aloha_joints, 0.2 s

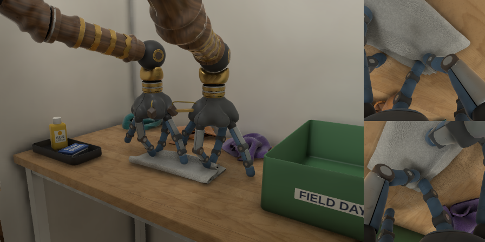R joints 9 3 -23 72 1 -73 23, 540 -144 28, 4 1 -100, 98 -17 4, 3, tips 0 -25 177, 116 0 177, 0 -2 177, -116 0 177. L joints -55 7 35 69 -5 -73 11, 525 43 27, 3 1 -100, -98 18 -3, 2, tips 0 10 180, 116 0 177, 0 -12 181, -129 0 171. Torso joints 722. Base. Camera -181 -481 339, 83 50 -25, 52 -86 0
[-0.951, 0.123, 0.610, 1.203, -0.092, -1.271, 0.193, 0.01, 0.000, 0.010, 0.180, 0.116, 0.000, 0.177, 0.000, -0.012, 0.181, -0.129, 0.000, 0.171, 0.152, 0.059, -0.393, 1.264, 0.020, -1.274, 0.408, 0.01, 0.000, -0.025, 0.177, 0.116, 0.000, 0.177, 0.000, -0.002, 0.177, -0.116, 0.000, 0.177, 0.722, 0.000, 0.000, 0.000]

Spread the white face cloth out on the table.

[-0.946, 0.130, 0.613, 1.191, -0.090, -1.280, 0.186, 0.00, 0.000, 0.001, 0.175, 0.116, 0.000, 0.177, 0.000, 0.002, 0.173, -0.130, 0.000, 0.171, 0.150, 0.067, -0.394, 1.252, 0.028, -1.287, 0.409, 0.00, 0.000, -0.022, 0.176, 0.115, 0.000, 0.177, 0.000, -0.007, 0.174, -0.116, 0.000, 0.177, 0.722, 0.000, 0.000, 0.000]
